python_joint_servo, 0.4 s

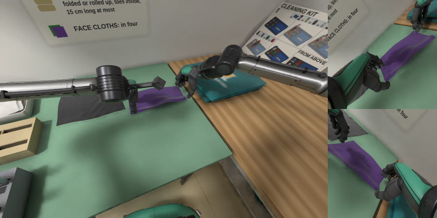R joints 88 64 -83 111 65 -50 33, 564 -180 853, 4 8 -100, 92 38 7, 52, tips 15 13 124, 21 80 125, 4 80 125, -13 81 122, -28 82 109. L joints 101 36 -98 117 45 -76 89, 516 23 853, 7 -5 -100, -100 2 -7, 52, tips 15 -13 124, 21 -80 125, 4 -80 125, -12 -80 122, -27 -83 109. Torso joints 179. Base. Head -10 38. Camera 174 -15 1218, 63 -14 -76, -17 -98 4
right.servo_j([1.542, 1.113, -1.441, 1.944, 1.128, -0.873, 0.573])
right.gripper.move(0.052)
right.move_thumb(0.015, 0.013, 0.124)
right.move_index(0.021, 0.080, 0.125)
right.move_middle(0.004, 0.080, 0.125)
right.move_ring(-0.013, 0.081, 0.122)
right.move_little(-0.028, 0.082, 0.109)
left.servo_j([1.768, 0.623, -1.709, 2.046, 0.777, -1.331, 1.555])
left.gripper.move(0.052)
left.move_thumb(0.015, -0.013, 0.124)
left.move_index(0.021, -0.080, 0.125)
left.move_middle(0.004, -0.080, 0.125)
left.move_ring(-0.012, -0.080, 0.122)
left.move_little(-0.027, -0.083, 0.109)
torso.move(0.179)
base.move(0.000, 0.000, 0.000)
head.move(-0.174, 0.665)

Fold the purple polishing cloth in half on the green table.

right.servo_j([1.512, 1.048, -1.459, 1.870, 1.118, -0.876, 0.561])
right.gripper.move(0.059)
right.move_thumb(0.015, 0.011, 0.124)
right.move_index(0.021, 0.084, 0.125)
right.move_middle(0.004, 0.084, 0.125)
right.move_ring(-0.013, 0.085, 0.122)
right.move_little(-0.028, 0.086, 0.109)
left.servo_j([1.720, 0.598, -1.722, 1.966, 0.771, -1.282, 1.529])
left.gripper.move(0.039)
left.move_thumb(0.016, -0.024, 0.123)
left.move_index(0.021, -0.074, 0.125)
left.move_middle(0.004, -0.077, 0.125)
left.move_ring(-0.012, -0.077, 0.122)
left.move_little(-0.027, -0.079, 0.109)
head.move(-0.176, 0.665)
